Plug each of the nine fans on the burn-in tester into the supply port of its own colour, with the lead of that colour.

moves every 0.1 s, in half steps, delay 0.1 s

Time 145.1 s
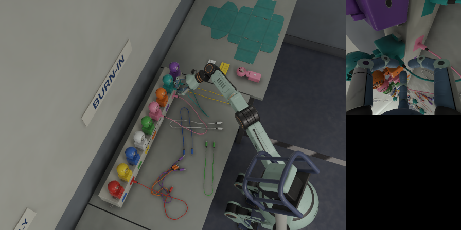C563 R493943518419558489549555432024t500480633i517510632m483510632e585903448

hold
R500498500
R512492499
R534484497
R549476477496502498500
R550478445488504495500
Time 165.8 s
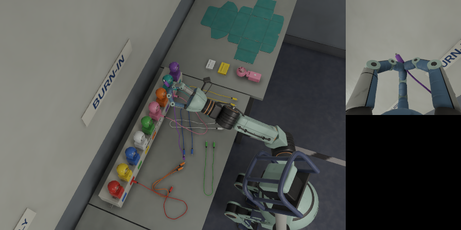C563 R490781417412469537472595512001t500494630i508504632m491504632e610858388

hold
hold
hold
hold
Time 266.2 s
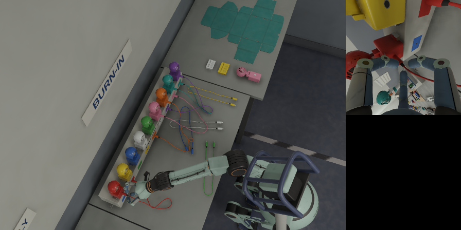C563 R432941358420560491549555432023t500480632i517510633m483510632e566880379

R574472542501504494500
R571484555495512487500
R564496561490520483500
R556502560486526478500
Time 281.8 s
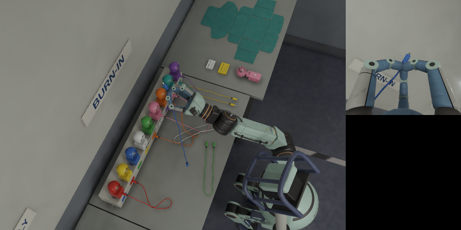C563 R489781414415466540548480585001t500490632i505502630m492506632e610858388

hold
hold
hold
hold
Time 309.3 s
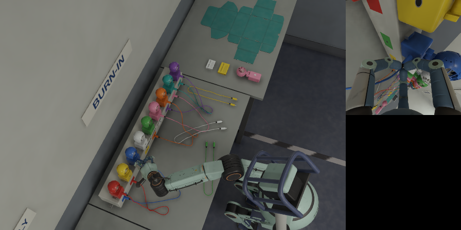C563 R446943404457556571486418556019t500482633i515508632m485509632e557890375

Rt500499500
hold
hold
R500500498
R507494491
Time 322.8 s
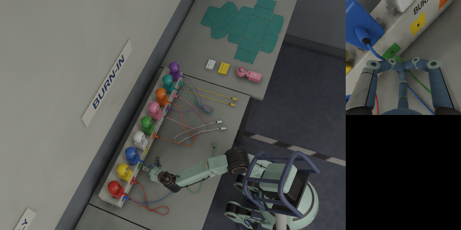C563 R451963402443563553574568499001t500494630i509504633m491504633e563883381

R487502505496498498500
R490506503
R492508501
R494506501
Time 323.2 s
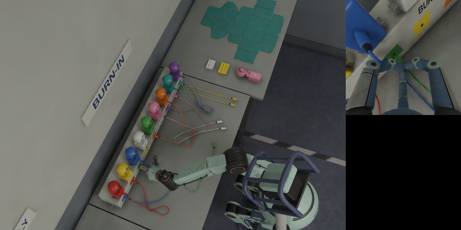C563 R449964403443564552574567498001t500494630i509504633m491504633e562884381

R492504503
R492500503
R491496505i488494491m512494491
R489496505i487493490m513494490
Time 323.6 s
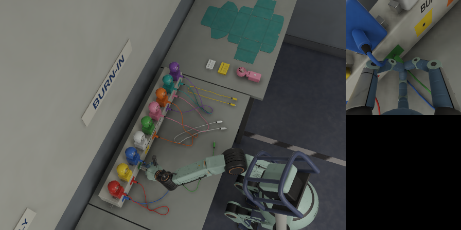C563 R448964403443564552574567498001t500495630i508505633m491504633e561885382

R487498507t500506497i486492489m514493489
R485500507
R485500507
R483502508
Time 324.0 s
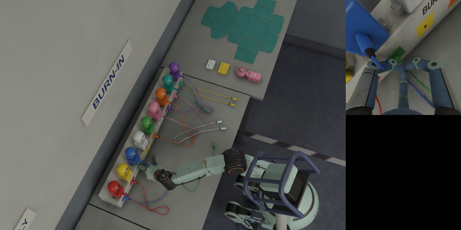C563 R447964404443564552574567498001t500496629i509506633m491506633e560886382

R483502508
hold
R496502504
R500502502
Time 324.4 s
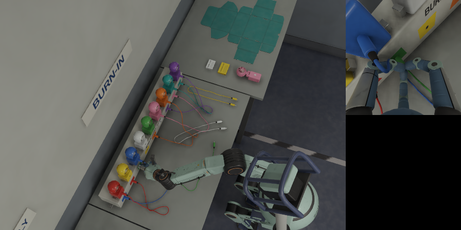C563 R446964404443564552574567498001t500496630i509506633m491506633e560886382

R504502500
R506502499
R504502498t500504497i487493490m512493490
R500502500t500506496i486492489m514493489
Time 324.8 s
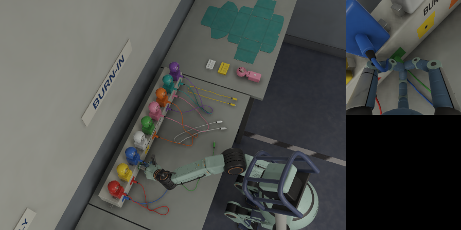C563 R446964404443564552574567499001t500494630i509504634m491504633e560886382

Ri485492488
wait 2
R500500500t500505497i487494490m512494490
Rt500497499i495498494m505499494
Rt500489502i505504498m495504498
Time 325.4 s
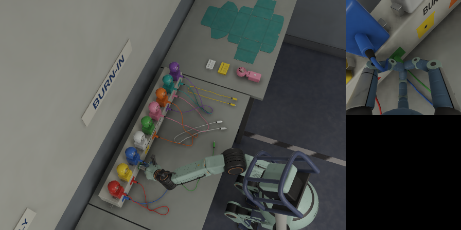C563 R447964404443564552574567499001t500494630i509504633m491504633e560886382

Rt500487502i508506499m492506499
Rt500489503i509507501m491507501
Rm494504501
Ri503501501m498501501
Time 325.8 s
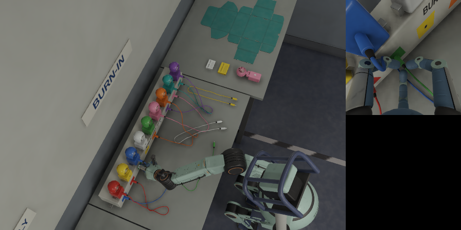C563 R447964404443564552574567499022t500481632i517510633m483510632e560886382

hold
hold
hold
R511492493
R528482481t500499500
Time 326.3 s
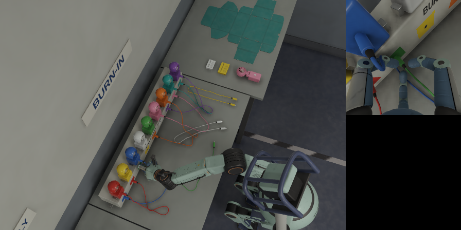C563 R448963403443564552574567498023t500481633i517510633m483510633e561885382

R551470471498498498500
R573464471498494496500
R591460477499494494500
R598462484499494492500t500501500
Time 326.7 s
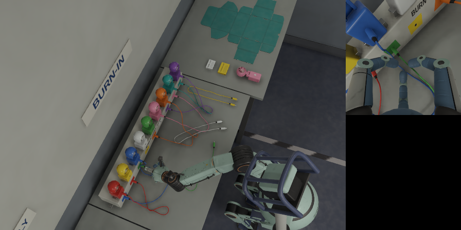C563 R462956397443566549576566501024t500480633i517510633m483510633e574874382

R601466492
R604468501496502496500
R604472509492508499500
R603476518490516501500
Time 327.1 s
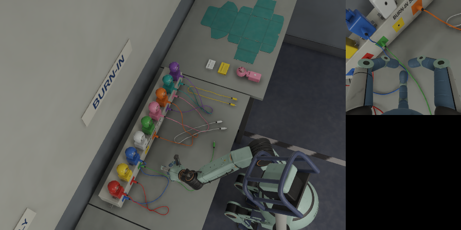C563 R487948398445568548576564497023t500481633i517510633m483510633e593863385

R602480524487522505500
R602484528483528506500
R597488534483532508500
R587492535483534508500
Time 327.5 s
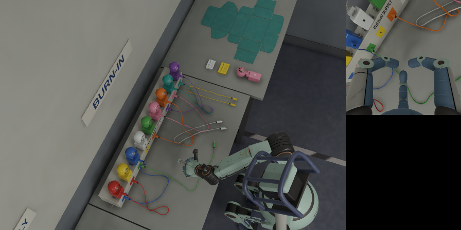C563 R506945403449570550571567477023t500481633i517510633m483510633e612857389

R577498534485534509500
R573500536485536509500
R565502535487536507500
R559504534487536507500
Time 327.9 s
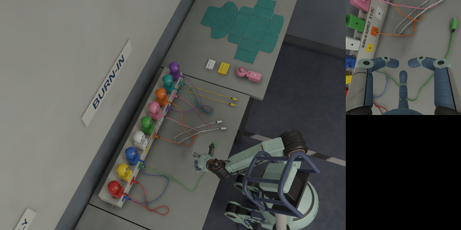C563 R524945412459573555555567451023t500481633i517510633m483510633e624856390

R553508534489534507500
R551510533491536507500
R547512533491536507500
R543514533491536507500
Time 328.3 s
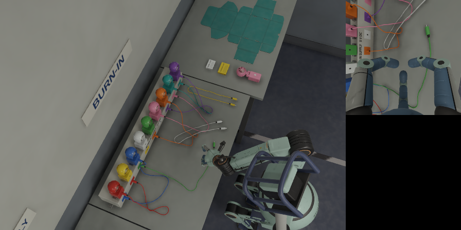C563 R534947418469575558538566435023t500481633i517510633m483510633e629856389

R539518532493536505500
R535520532494536503500
R531524531494538503500
R525528531496536502500
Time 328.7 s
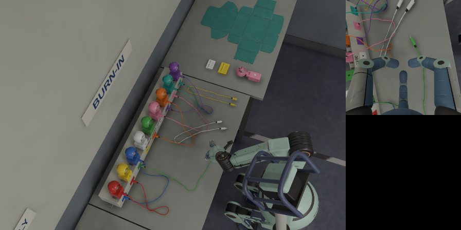C563 R542951426482577561516563424023t500481633i517510633m483510633e627856387

R519534530496536500500
R513540529496538498500
R505548527496534496500
R496554522497530494500
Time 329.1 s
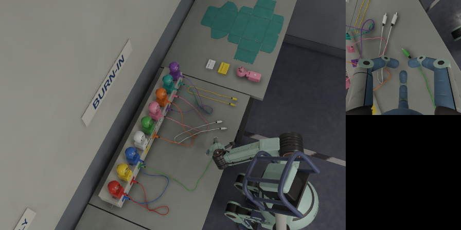C563 R546960432500579561495561421023t500481633i517510633m483510633e614857387

R491542513498520496500
R495520506500508498500
hold
hold
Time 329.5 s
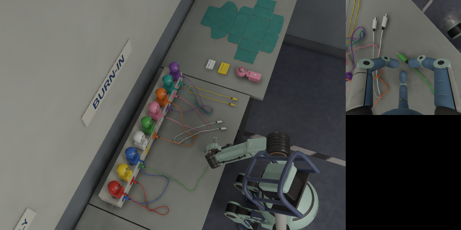C563 R545966434508580560489560421023t500481633i517510633m483510633e606859389

hold
hold
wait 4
R499510508500498500500
R501520514498496500500
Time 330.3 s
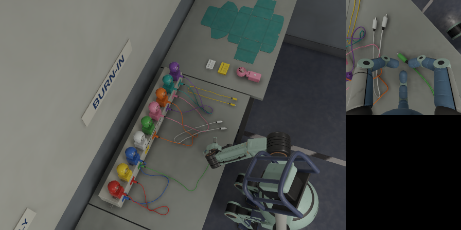C563 R545967434507580560490560421023t500481633i517510633m483510633e605859389

R503522514
R503518510t500505500i495498500m505497500
R500514504
R500512502i495497500
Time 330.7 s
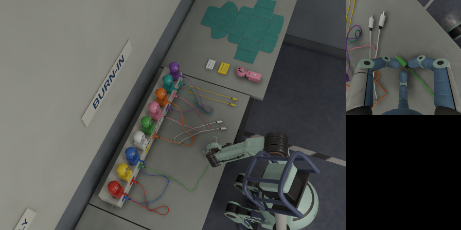C563 R545971436507580559491560420015t500485633i514508633m487507633e603860389

Rt500504500i495497499m505497499
R500504500t500504500i495498500m505498500
Rt500504500i495498500m505498500
Rt500499500i495498500m502500500
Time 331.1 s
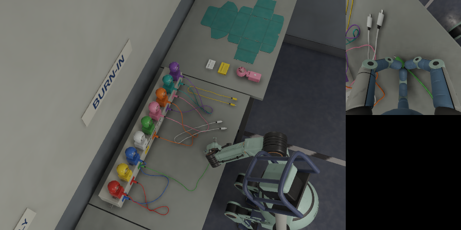C563 R545971436506580559491560420008t500487633i511505633m490505633e602860389

R500502502t500503497i495498496m505498496
R500502502i495498495
R500500502t500504498i495498496m506497496
R500498500i494498496m506497496
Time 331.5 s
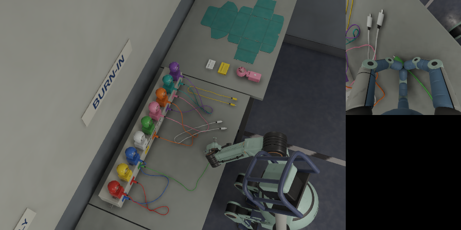C563 R545972437506580559491560420005t500490630i509504633m491505633e602860389

R500494500t500503500i493497496m507496496
R500488500i493497495m508496495
R500484500t500503500i492496494m509496494
R500478500t500504499i491496494
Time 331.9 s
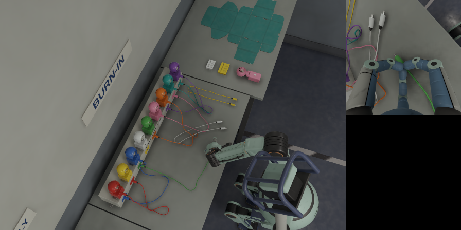C563 R545969437506580559491560420002t500492630i509503633m491503633e604859389

R500474500t500504498i490496493m510496493
R500474500t500504498
R500478500t500505497i488495491m512495491
R500484500
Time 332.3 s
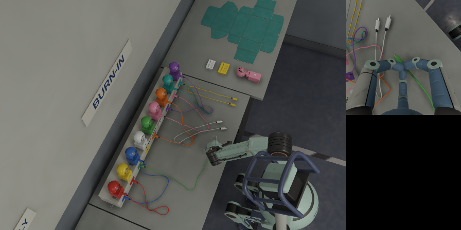C563 R545964437506580559491560420001t500493630i509504633m491504633e608858388

R500490500i487494490m513494490
Rt500506497
hold
hold
Ri486493489m514493489
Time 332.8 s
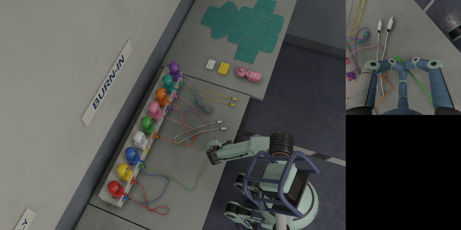C563 R545963437506580559491560420001t500494630i509504633m491504633e609858388

hold
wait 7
R496488500502490498500
R488478501504480496500
R478472502506472497500
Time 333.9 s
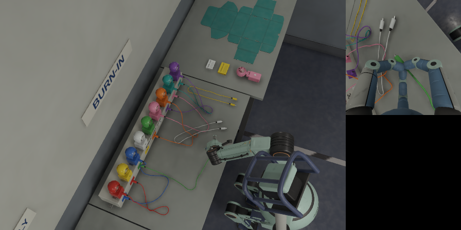C563 R544960437503579561498561421001t500494630i509504633m491503633e610858388

R468472503509468495500
R459474504509466495500
R455478504509466493500
R451480505511466491500
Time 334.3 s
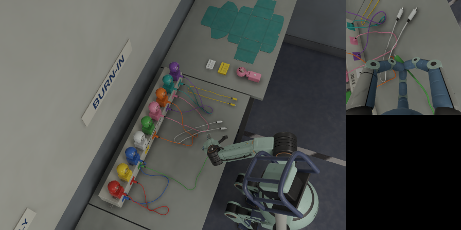C563 R535955437491576565520565427001t500494630i509504633m491503633e612857388

R447482505511466491500
R445482504511468491500
R445482506513468491500
R441484506513468489500
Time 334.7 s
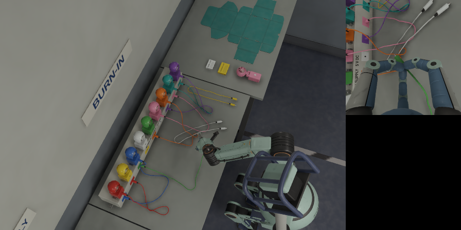C563 R521950439478570568544569442001t500494630i509504633m491503633e608858388

R439484506513468489500
R439486508515468489500
R439486508515470489500
R437486508515472489500
